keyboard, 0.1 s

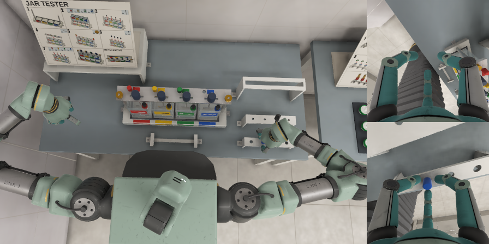R 379 1207 207, 0 100 -1, 67 -1 -74, 34, tips 0 -25 146, 22 12 146, -22 13 147. L -429 982 262, 1 100 0, 4 0 100, 47, tips 0 31 147, 27 -16 147, -27 -16 147. Base. Camera 1283, 0 97 24, 100 0 0

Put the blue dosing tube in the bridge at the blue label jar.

R> a1 r1 w1
